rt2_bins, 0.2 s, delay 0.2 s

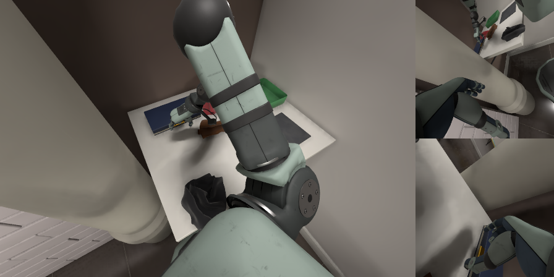R 466 -270 64, 23 -8 -97, 48 88 4, 44, tips 12 1 104, 13 78 105, 5 37 62, -8 34 55. L 270 329 164, 1 0 -100, -58 82 -1, 81, tips 13 10 103, 18 -89 104, 3 -90 105, -11 -90 102. Base. Head -46 54. Camera 104 -51 552, 41 -42 -81, -72 -70 0

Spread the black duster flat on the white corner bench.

0 120 132 131 132 132 108 117 128 128 128 128 128 128 128 128 128 128 128 128 128 128 128 128 128 128 0 128 128 128 128 128 128 128 128 128 128 128 128 128 128 128 128 128
